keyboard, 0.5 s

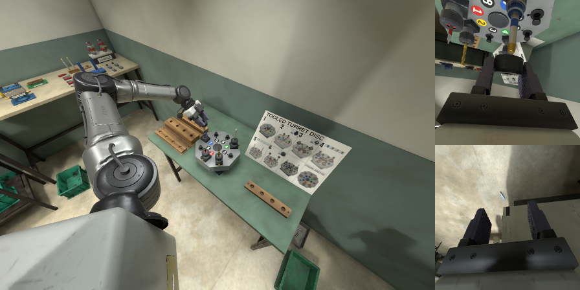R 261 369 -432, 0 100 0, 80 0 -61, 61. L -76 534 589, 59 77 -24, 38 0 92, 41. Base. Head 75 52. Camera 769, 0 78 62, 100 0 0

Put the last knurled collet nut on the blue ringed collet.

L> f36 x40
